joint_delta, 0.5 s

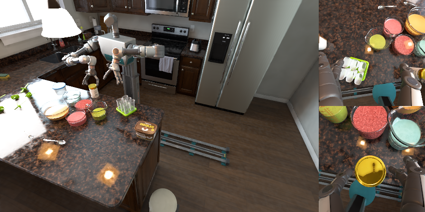R joints 65 26 -70 123 -131 96 -30, 457 -26 147, 42 19 -89, 42 -91 0, 85, tips 0 -56 145, 23 78 145, 0 47 147, -23 77 145. L joints -47 114 60 126 -97 72 -30, 499 301 312, 53 0 -85, 0 -100 0, 126, tips 0 76 145, 23 -101 130, 0 -74 147, -23 -101 130. Torso joints 817. Base. Camera 1339 1217 1005, -69 -36 -63, -49 87 4

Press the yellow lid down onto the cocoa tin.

R511497509502514510502510t500499500i500521486m500507500r500521487 Lt500500500i500498498m500500500r500498498 B500500500
